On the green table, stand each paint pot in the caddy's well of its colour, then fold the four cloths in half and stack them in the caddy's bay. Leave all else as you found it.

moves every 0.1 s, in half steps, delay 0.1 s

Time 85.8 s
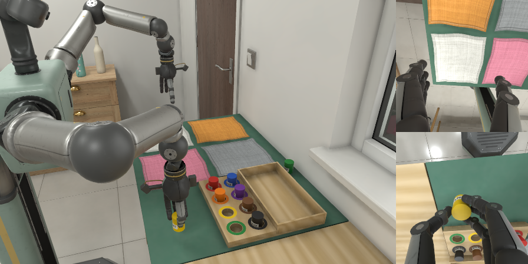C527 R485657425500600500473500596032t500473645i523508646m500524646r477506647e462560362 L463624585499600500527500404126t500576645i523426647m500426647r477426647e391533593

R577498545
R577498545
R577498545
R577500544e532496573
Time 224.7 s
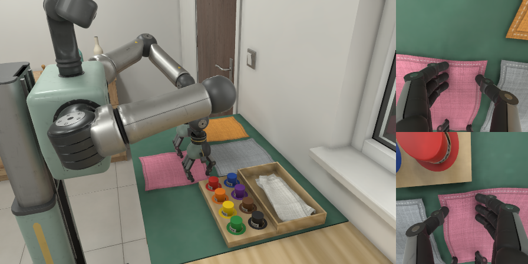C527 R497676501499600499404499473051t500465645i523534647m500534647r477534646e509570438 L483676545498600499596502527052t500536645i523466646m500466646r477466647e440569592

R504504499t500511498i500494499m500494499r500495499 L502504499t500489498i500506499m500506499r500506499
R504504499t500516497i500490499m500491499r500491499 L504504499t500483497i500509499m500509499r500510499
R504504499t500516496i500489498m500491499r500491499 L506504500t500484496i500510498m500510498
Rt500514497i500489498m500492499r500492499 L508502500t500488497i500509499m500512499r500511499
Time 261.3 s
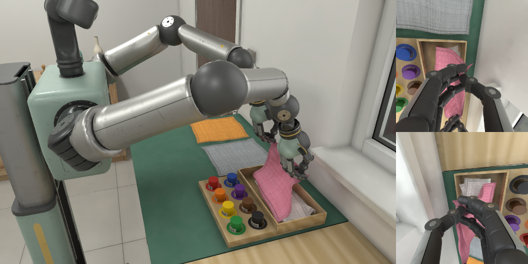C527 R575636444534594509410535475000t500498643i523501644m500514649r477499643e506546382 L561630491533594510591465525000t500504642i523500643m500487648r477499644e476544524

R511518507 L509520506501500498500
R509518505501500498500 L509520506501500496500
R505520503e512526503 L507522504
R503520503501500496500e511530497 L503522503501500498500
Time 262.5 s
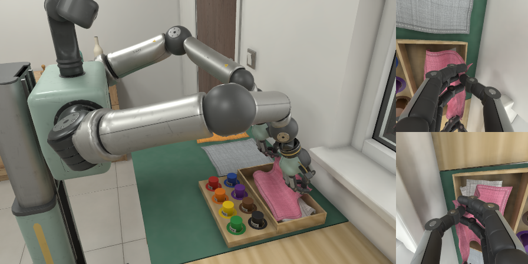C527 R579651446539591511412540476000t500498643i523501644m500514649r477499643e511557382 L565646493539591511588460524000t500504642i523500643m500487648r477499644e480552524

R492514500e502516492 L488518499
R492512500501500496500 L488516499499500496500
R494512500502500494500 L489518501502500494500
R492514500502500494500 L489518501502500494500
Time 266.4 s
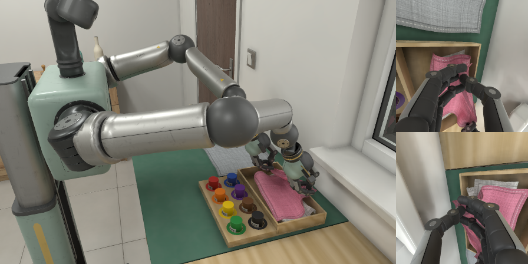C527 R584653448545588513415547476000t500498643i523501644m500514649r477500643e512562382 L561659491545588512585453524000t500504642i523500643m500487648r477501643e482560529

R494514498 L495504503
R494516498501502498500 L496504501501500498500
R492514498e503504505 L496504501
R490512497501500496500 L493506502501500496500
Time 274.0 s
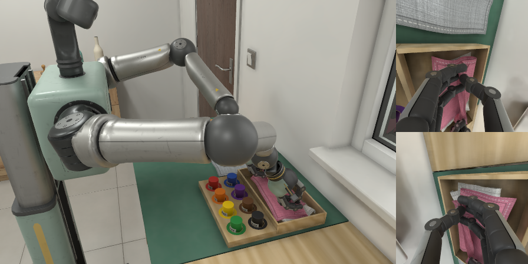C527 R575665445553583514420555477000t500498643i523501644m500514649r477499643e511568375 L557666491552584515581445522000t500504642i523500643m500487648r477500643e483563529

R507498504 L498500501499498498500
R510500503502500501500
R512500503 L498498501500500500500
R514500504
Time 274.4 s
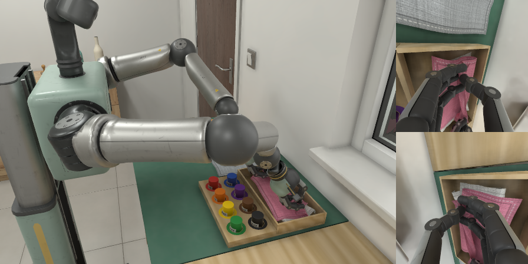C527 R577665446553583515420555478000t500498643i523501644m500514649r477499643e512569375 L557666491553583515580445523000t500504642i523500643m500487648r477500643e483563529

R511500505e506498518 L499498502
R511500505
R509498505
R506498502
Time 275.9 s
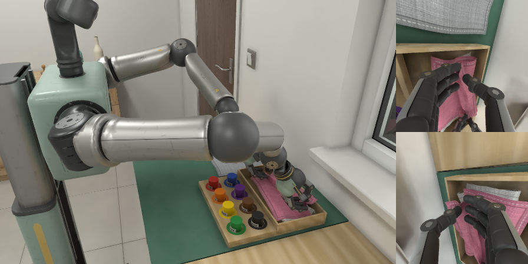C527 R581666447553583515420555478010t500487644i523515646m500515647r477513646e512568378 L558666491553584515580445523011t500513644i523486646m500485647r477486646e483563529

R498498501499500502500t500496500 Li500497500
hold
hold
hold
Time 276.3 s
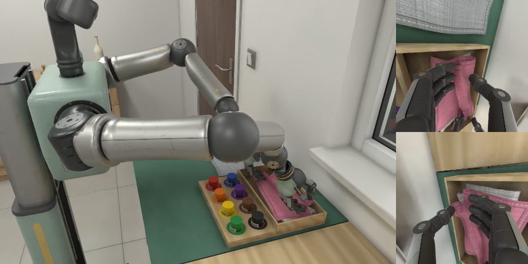C527 R581666447552584515419554478026t500478645i523521647m500521646r477521647e513568378 L558666491553584515580445523026t500523645i523479647m500479647r477479647e483563529

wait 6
R494496500 L494496500
R488492499t500498500i500502500m500502500r500502500 L490494499t500501500i500498500m500499500r500498500
R484490498t500494500i500505500m500506500r500505500 L486490498t500505500i500495500m500495500r500495500
R480488497t500493500i500507500m500507500r500507500 L480488497499500502500t500507500i500493500m500493500r500493500
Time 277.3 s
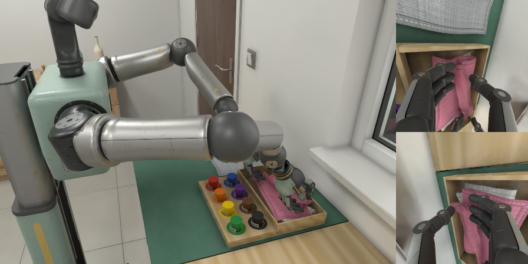C527 R580665446552584515419554478029t500476645i523523647m500523646r477523647e512568377 L556665490553584515580445523029t500524645i523477647m500478647r477478647e482562529

R478486496499500502500i500505500r500505500 L480488497
R478486496 L480488497499500502500
R478488496499500502500 L480488497
R479488494 L482488497499500502500
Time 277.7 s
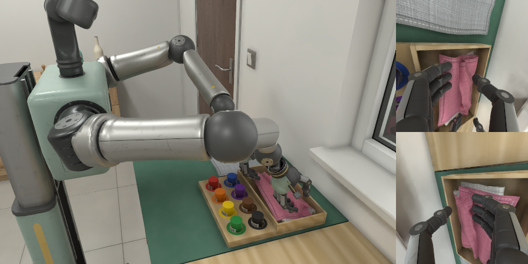C527 R576663445552584515419554478039t500471645i523528647m500528647r477528647e511566375 L553663489552584514581446523040t500529645i523472647m500472647r477472647e482560530

R478484496499500504500 L483484495499500504500
R478478496498500506500t500498500i500502500m500502500r500502500 L483480495498500506500t500501500i500499500m500499500r500498500
R478472496498500508500t500495500i500505500m500505500r500505500 L484476498498502508500t500505500i500495500m500495500r500495500
R478470496496500507500t500494500i500506500m500506500r500506500 L487474501497500510500t500506500i500494500m500494500r500494500
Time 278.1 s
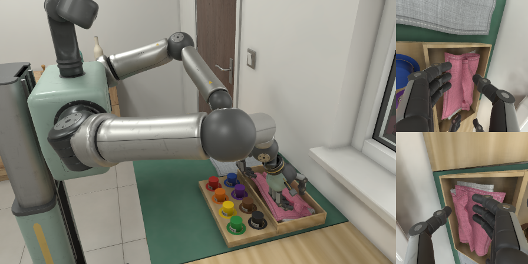C527 R571659444549586514417551477041t500470645i523528647m500529647r477528647e510564373 L549660488549586514583449523041t500530645i523472647m500471647r477471647e481558531

R478468496495500509500 L490472499497500510500
R478470496497500510500 L488472499497500510500
R479468494497500510500m500501500 L488470499497500510500
R479470494497500510500 L488470497498500508500
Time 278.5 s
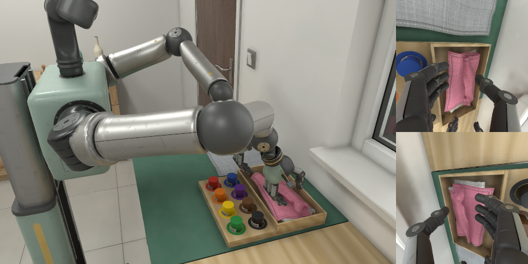C527 R567653443543590512414544476051t500465645i523533647m500534646r477533647e508560372 L547654488542590512587456524051t500535645i523466647m500466647r477466647e480554532

R482474497498500508500 L488478499498500506500
R486482498497500505500 L492484500498500506500
R492490500 L496490501
hold
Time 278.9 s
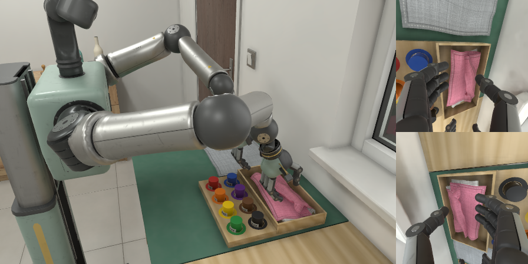C527 R564648442538592510411539475051t500465645i523534647m500534646r477534647e507557372 L545650487538592511589461524052t500535645i523466647m500466647r477466647e478551533

hold
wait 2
R503500505 L505502503
R510504509499500502500t500501500i500498500m500498500r500498500e506500516 L514506504498500501500t500498500i500502500m500502500r500502500e505506491
R518510511t500505500i500494500m500495500r500494500e510504523 L524510504t500495500i500505500m500506500r500506500
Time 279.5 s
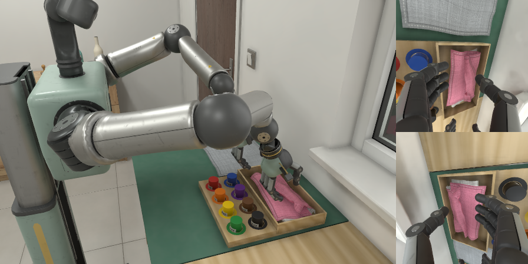C527 R564649442538592510411539475051t500465645i523534647m500534646r477534647e508557372 L546650487538592511589461524052t500535645i523466647m500466647r477466647e479552533

R524512513499500502500t500508500i500491500m500492500r500491500e512508526 L530510504499500502500t500491500i500509500m500509500r500509500
R524512513t500511500i500489500m500489500r500489500e513510528 L534514503t500489500i500511500m500511500r500511500
R523512514499500502500t500512500i500488500m500488500r500488500 L534514503499500502500t500488500i500512500m500512500r500512500
R523512514499500502500t500512500i500489500m500488500r500489500 L532512504499500502500t500488500i500511500m500511500r500511500
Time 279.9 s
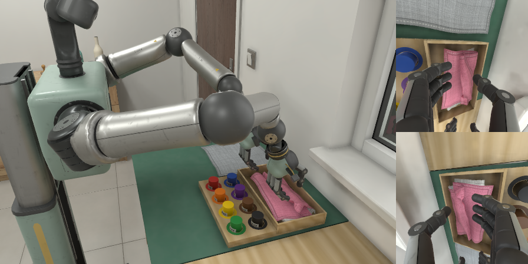C527 R570652445536593510411537475035t500472645i523524647m500525647r477524647e510558378 L554653488536593510589463525034t500527645i523475647m500476647r477476647e481556528

R525512515499500502500t500507500i500494500m500495500r500494500 L532512504499500502500t500495499i500502499m500503499r500503499
R525512513499500502500t500505500i500496500m500495500r500496500 L532512504498500501500t500499500i500501500m500502500r500502500
R524512513499500502500t500501500m500499500 L532512504498500501500t500498500i500503500m500503500r500502500
R522512512t500506498i500496499m500496499r500496499 L532512504499500502500t500497499i500502500m500502500r500502500
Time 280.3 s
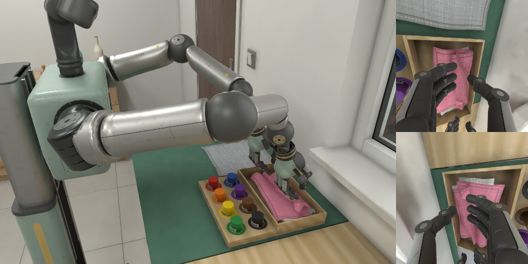C527 R575655447534593510410536475019t500481645i523516647m500517647r477516647e512560383 L561656488534593509590464525021t500520645i523481646m500482647r477482647e482559525

R521512514499500502500t500502500i500498500m500498500r500497500 L530512504499500502500t500491497i500504498m500505498r500505498
R518512511499500502500t500504500i500495500m500495500r500495500 L522512502499500502500t500498500i500502500m500503500r500503500
R512512509499500502500t500503501i500495500r500495500 L514512502499500502500t500497501i500504500m500505500r500505500
R509510506499500502500t500503501i500495500m500495500r500495500 L512510501499500502500t500498502e505532481
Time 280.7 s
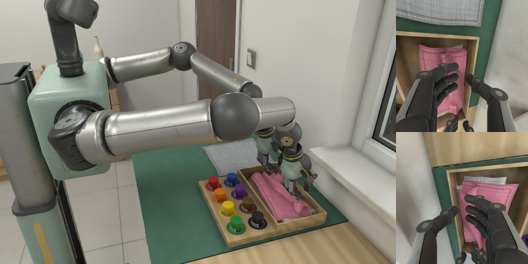C527 R580658450532594509409534475012t500484644i523513647m500514646r477513647e514563388 L568659489532594509591467525012t500515643i523485646m500486646r477486646e484565519

R509512506499500504500t500504501i500494500m500495500r500494500 L510512503499500502500t500497501i500504500m500505500r500505500e507540481
R509514505t500505500i500495500m500495500r500495500 L510514503499500502500t500495500i500504500m500505500r500505500e505532474
R509512505499500502500t500505500i500495500m500495500r500496500 L510512501499500502500t500495500i500504500m500505500r500505500e503530472
R509510506499500502500t500506500m500496500 L510510501499500502500t500495500i500504500m500505500r500505500
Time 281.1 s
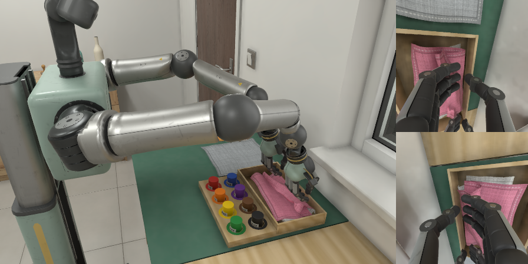C527 R583662451530595509408531475001t500489645i523506647m500508647r477506647e515566393 L571663489530595508592469525003t500512645i523489646m500491647r477491647e485572514

R509510506499500502500t500502499i500499499m500499499 L508512500499500504500t500495500i500504500m500504500r500504500
R505512503t500507497i500496498m500496498r500496498 L505510503t500495500i500504500
R501512502t500507496m500495498r500496498 L499510502i500504501
R498512501t500506497 L497510503t500496498i500501499m500504498r500502499
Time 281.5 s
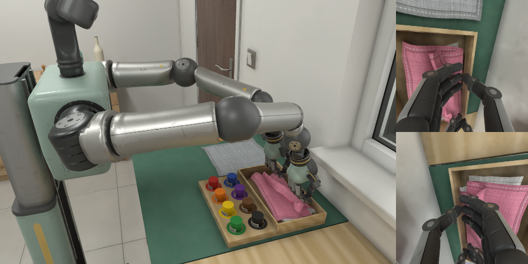C527 R585664452529595509408530475000t500492645i523504646m500507647r477504647e516568396 L574665489528596508592471525000t500509645i523493646m500494647r477495647e485576510

R498510501t500502499i500500501m500497499r500500501 L496512501t500496498i500501499m500504498
R496510501i500501501r500501501 L494510500t500496498i500500499
R492508498498500501500 L492508500t500496498r500501500
R488504497 L487504501
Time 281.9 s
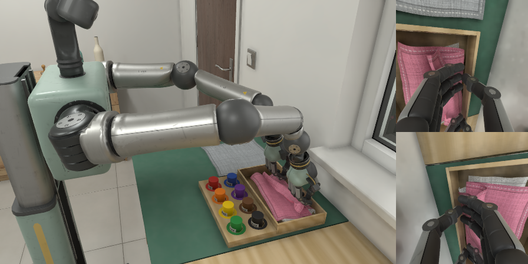C527 R585667452529595509408530475000t500493644i523502646m500507647r477502646e516570396 L574668489528596508592471525000t500507645i523495646m500493647r477497646e485578509

R484498498t500505498i500498499m500495498r500498499 L482500499498500501500
R482496497t500510495i500495498m500492497r500495498 L482496499
R480496497499500502500t500515493i500493497m500490496r500493497 L482496497e500508508
R480498497t500514493 L481496495499500502500e501504504
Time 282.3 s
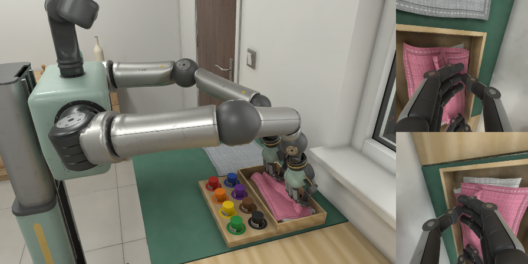C527 R583668451528596508408529474000t500493644i523501645m500507647r477501645e516569395 L571669488528596507592471526000t500507645i523495646m500493647r477497646e485576512

R480498497499500502500 L480498499e500500506
R481498495499500502500r500498499 L482496499
R481498495499500502500m500488495 L480498497499500502500m500504499
R482496497 L480498497t500494497i500501500m500506498r500502499
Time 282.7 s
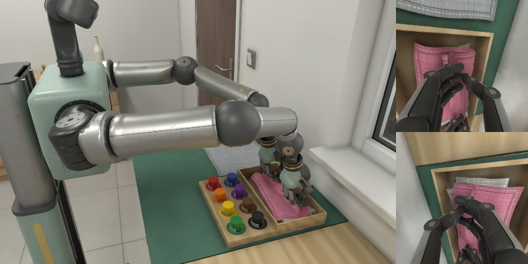C527 R579668450526596507407527474000t500496643i523495643m500508647r477495643e516568392 L567668487527596507593472526000t500507645i523495646m500493647r477497646e486575516

R480498497499500502500 L480498497499500502500t500489495i500504499m500509497r500505498
R480498497 L482498497499500502500t500484492i500507497m500513495r500508497
R482498497499500502500 L482498497499500502500
R482496497t500507497i500503501m500490497r500503501 L480498497r500504498
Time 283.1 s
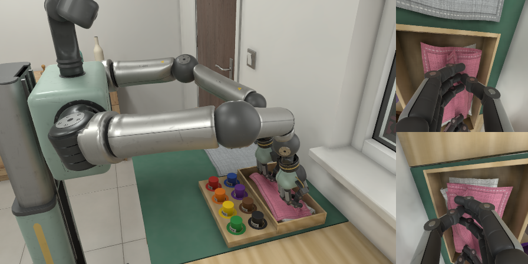C527 R575668449525596507407526474000t500496643i523495643m500508647r477495643e515568390 L564668486525596507593474526000t500505644i523498645m500493648r477501645e485574518

R480496497499500502500t500501499i500506502m500494498r500506502 L482496499499500502500
R484498498t500498501i500507503m500496499r500507503 L485496500
R488498497t500498500i500505502 L488498499
hold
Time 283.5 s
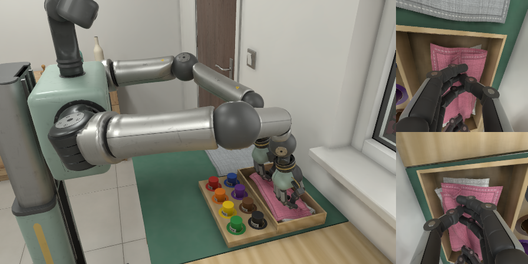C527 R572668448524597507407525474000t500494644i523501645m500508648r477500645e515567388 L561668485524597507593475526000t500504644i523502643m500492648r477505643e485573520

Rt500501499
hold
hold
hold
hold
hold
Rm500496499
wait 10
R498494501e500494508
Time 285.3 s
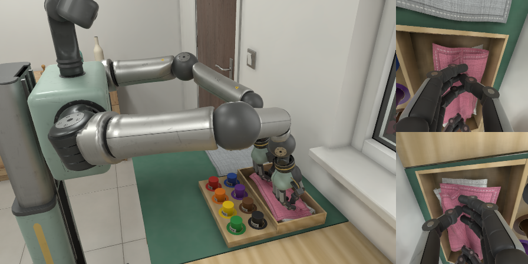C527 R571668448524597507407525474000t500492644i523502646m500507648r477502646e515567388 L561668485524597507593475526000t500504644i523502643m500492648r477505643e485573520

R499488502501500498500
R503482505t500500499i500503500m500499498r500503500
R505480503501500496500t500495501i500508501m500504499r500508501
R511484505t500493501i500511501m500507499r500511501
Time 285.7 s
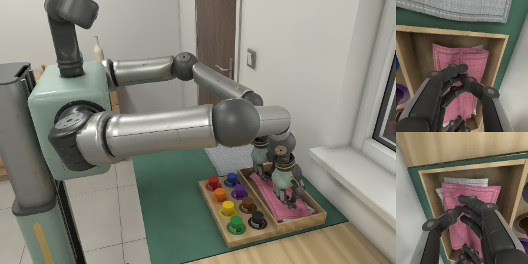C527 R572666448525597507407526474000t500492644i523503646m500507647r477502646e514565388 L561668485524597507593475526000t500504644i523502643m500492648r477505643e485573520

R519490507501500498500t500493501r500510501
R525494509499500498500r500506500
R527496509
R527498509501500498500
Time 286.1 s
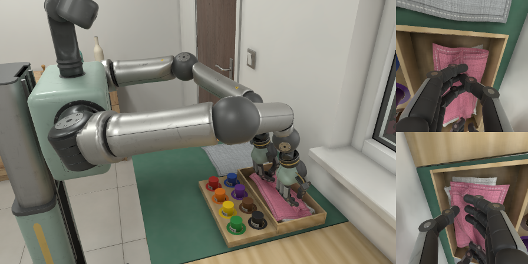C527 R577664450527596507407528474010t500485645i523513647m500513646r477513647e515565392 L561668485524597507593475526000t500504644i523502643m500492648r477505643e485573520

R525500509501500496500
R517504507
R509508505
R505512503
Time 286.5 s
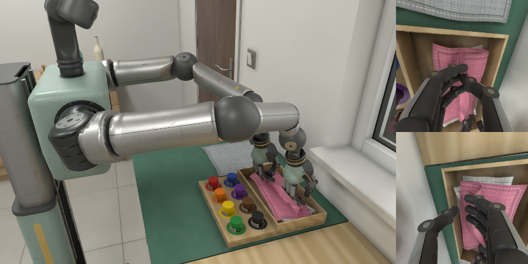C527 R582665451528596508408529474011t500485645i523514647m500514647r477514647e516567395 L561668485524597507593475526000t500504644i523502643m500492648r477505643e485573520

R503514503
R501512502
R499510502
R498510499
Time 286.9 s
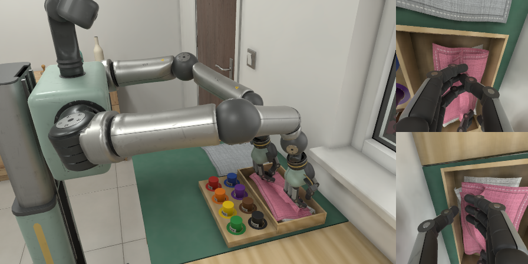C527 R584667451528596508408529474011t500485645i523514647m500514647r477514647e516569396 L561668485524597507593475526000t500504644i523502643m500492648r477505643e485573520

R496510499
R494506498
R490502499
R486500498
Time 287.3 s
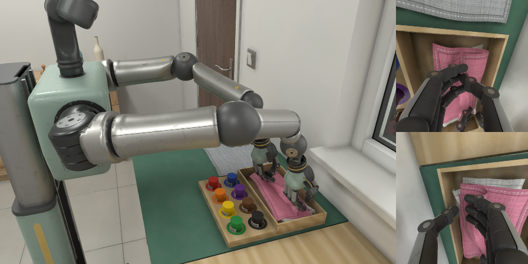C527 R583670451528596508408529474011t500485645i523514647m500514647r477514647e516570396 L561668485524597507593475526000t500504644i523502643m500492648r477505643e485573520

R484498498
R482496497499500502500
R482496497
R482498497
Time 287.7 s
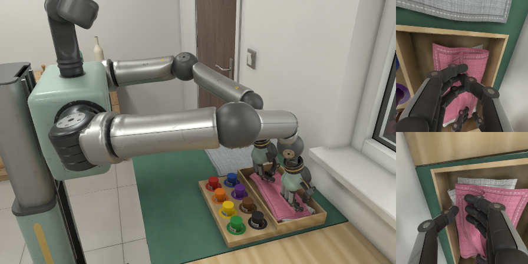C527 R581670451528596508408529475011t500485645i523514647m500514647r477514647e516570394 L561668485524597507593475526000t500504644i523502643m500492648r477505643e485573520

R483498495
R483498495
R482498497499500502500
R482498497
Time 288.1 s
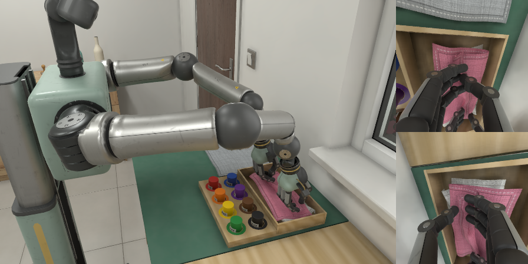C527 R577670450528596507408529475011t500485645i523514647m500514647r477514646e516569391 L561668485524597507593475526000t500504644i523502643m500492648r477505643e485573520

R482498497
R484498498
R490498499
R494498500
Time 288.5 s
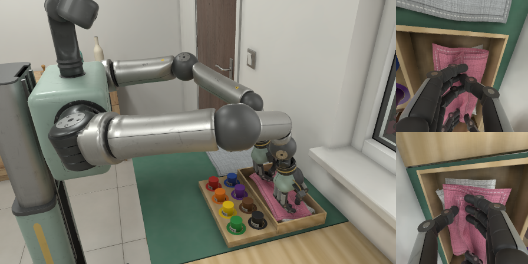C527 R574670449527596507407528474011t500485645i523514647m500514647r477514647e515569389 L561668485524597507593475526000t500504644i523502643m500492648r477505643e485573520

hold
hold
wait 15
R498496499499500504500
R500498500498500508500t500502500i500497500m500498500r500498500
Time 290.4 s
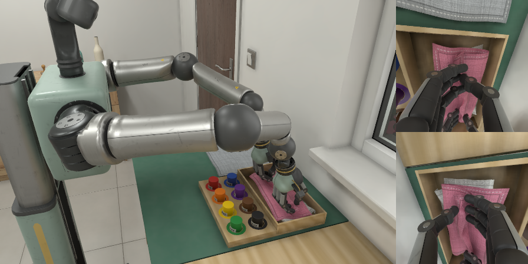C527 R574670449526596507407527474011t500485645i523514647m500514647r477514647e515569389 L561668485524597507593475526000t500504644i523502643m500492648r477505643e485573520

R499500502497500512500t500503499i500498499m500499500r500499500
R499500502496500515500t500509497i500495498m500496499r500496499
R500498500496500514500t500514494i500492497m500493497r500493497
R499498502495500511500t500514493i500492497m500492497r500492497
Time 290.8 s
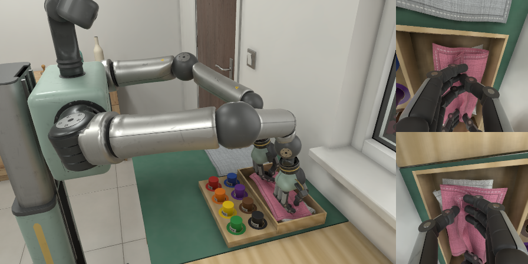C527 R574670449517598505405517474005t500489644i523510646m500511646r477511646e516569395 L561668485524597507593475526000t500504644i523502643m500492648r477505643e485573520

R498498501496500507500t500511495
R498498501499500504500m500493498
R498498499499500502500
Ri500498500m500491497r500498500
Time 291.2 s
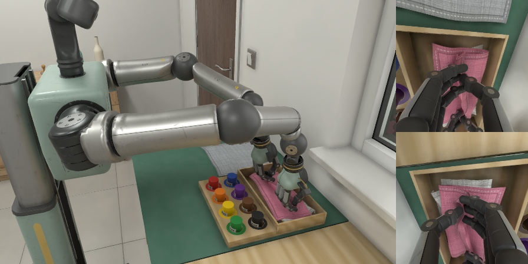C527 R574670449512599503404512474000t500494642i523504644m500512646r477505644e516570397 L561668485524597506593475526000t500504644i523502643m500492648r477505643e485573520

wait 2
Rt500509496
Ri500498500
Rm500490497
Rr500499500
Ri500498499r500498499
R494496500 L496498501499500502500
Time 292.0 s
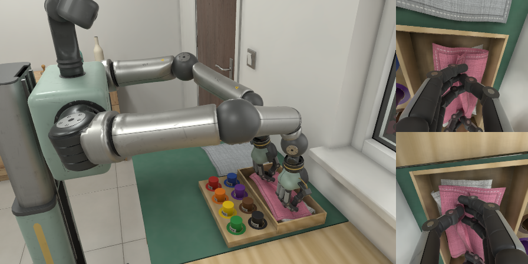C527 R574670449512599503404512474000t500495642i523502644m500512647r477504644e516570398 L561668485524597507593475526000t500504644i523502643m500492648r477505643e485573520

R492496500501500498500t500510495m500489496 L492498500
R490494497501500496500r500499500 L490498499499500504500
R486492496501500496500 L490498499499500504500
R485492496502500494500e497490487 L488500497498500506500
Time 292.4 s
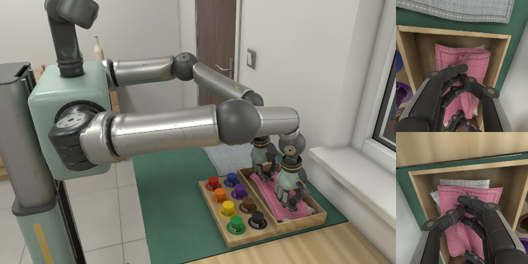C527 R572670448513599504405514474000t500495642i523501644m500512647r477502644e516569395 L559668485521598506594478526000t500504644i523502643m500492648r477505643e485573520

R484494498502500494500 L488500499498500506500
R485494496501500496500 L488500499499500504500
R486492496 L487498501499500504500
R486494498 L487498501499500504500
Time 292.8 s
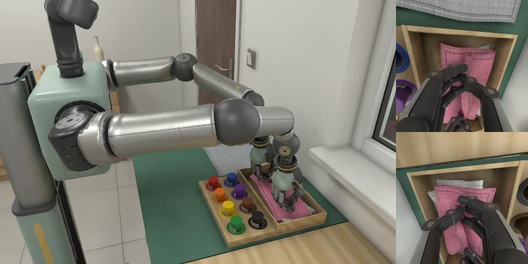C527 R570669447517599505405517474000t500495642i523501643m500512647r477502644e515567391 L557669484518598505595482526000t500504644i523502643m500492648r477505643e485574519

R484496498 L488498499
R485496496 L486500498498500501500
R485496494 L486498498
R485496496499500502500 L488498499499500502500
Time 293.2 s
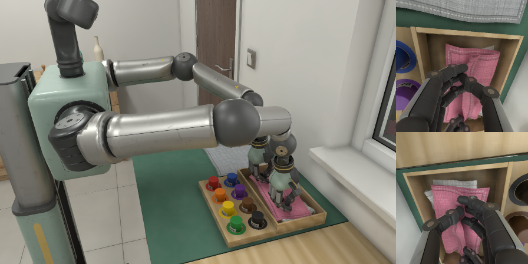C527 R567668446516599505405517474000t500495642i523501643m500512647r477502644e515566389 L555669484516599504595483526000t500504644i523502643m500492648r477505643e485573520

R485496496 L488498499
R486496496499500502500 L488500499499500502500
R486496496 L488498499
R488496499 L488498499
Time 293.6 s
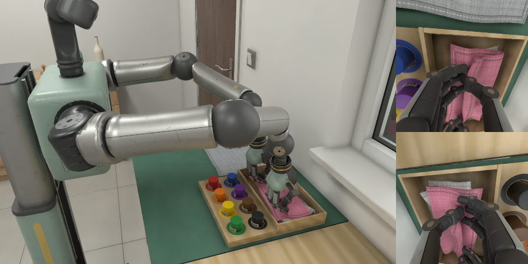C527 R564668445515599504405516474000t500495642i523501643m500512647r477502644e514566387 L553669483515599504595485526000t500504644i523502643m500492648r477505643e485573521

R490496499499500502500 L490498499
hold
hold
hold
Lt500494497i500496502m500509496r500495502
